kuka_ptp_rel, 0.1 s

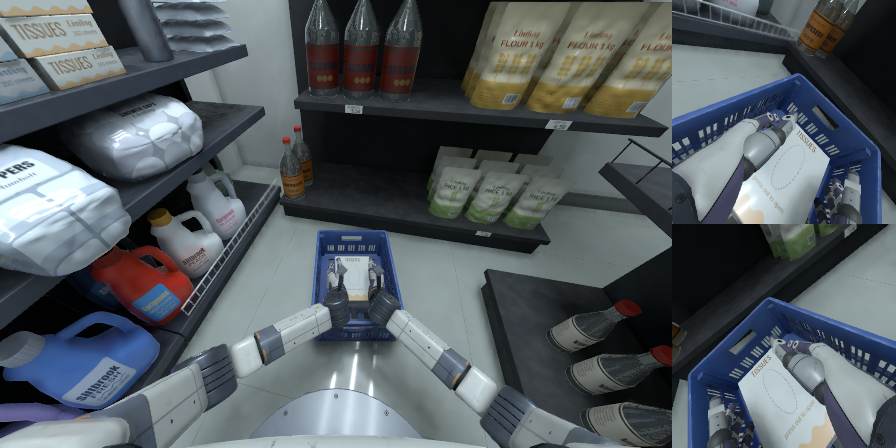R joints 13 19 -44 83 -22 -40 145, 584 -84 152, 57 65 -50, 58 -75 -31, 30, tips 69 87 87, 32 128 112, 6 138 116, -21 129 111, -44 102 101. L joints 26 7 -66 71 -27 -51 163, 584 -53 152, 56 -66 -50, -59 -74 31, 30, tips 68 -88 86, 32 -128 110, 6 -138 116, -21 -129 112, -44 -103 100. Torso joints 160. Base. Head 0 45. Camera 131 0 874, 71 0 -71, 0 -100 0

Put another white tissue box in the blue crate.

R: PTP_REL {A1 2.55, A2 1.71, A3 -1.37, A4 2.18, A5 7.25, A6 -4.27, A7 -2.78}
R: GRIP(30.2)
R: SET_little({little_x -0.3, little_y 1.3, little_z -0.4})
L: PTP_REL {A1 1.38, A2 0.52, A3 0.88, A4 2.29, A5 6.48, A6 -2.80, A7 -4.25}
L: GRIP(30.0)
